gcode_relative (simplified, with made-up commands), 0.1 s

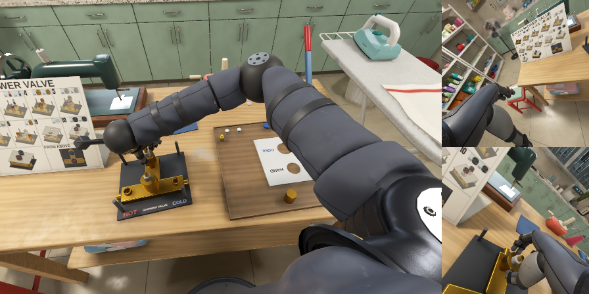R 575 -34 83, 0 0 -100, 92 -40 0, 41, tips 14 18 124, 24 74 125, 6 74 125, -10 40 60, -22 40 54. L 291 466 314, 0 0 -100, -98 -18 0, 96, tips 15 12 123, 21 -106 124, 4 -106 125, -13 -107 122, -28 -104 102. Base. Head -30 50. Camera 117 -38 593, 56 -32 -77, -50 -87 0

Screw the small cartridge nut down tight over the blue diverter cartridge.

T1 G91 G1 X-0.2 Y0.4 Z0.3 A-0.1 B0.1 C10.8 S41.7
